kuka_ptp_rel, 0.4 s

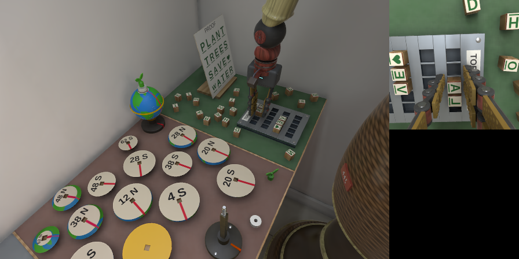R joints 39 25 53 87 -1 15 73, 393 -300 45, -1 0 -100, 93 -36 -1, 29. Torso joints 375. Base. Camera 438 338 602, 21 -66 -72, -97 -21 -8

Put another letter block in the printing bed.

PTP_REL {A1 -0.37, A2 -2.12, A3 -0.77, A4 1.26, A5 0.12, A6 1.63, A7 0.24}
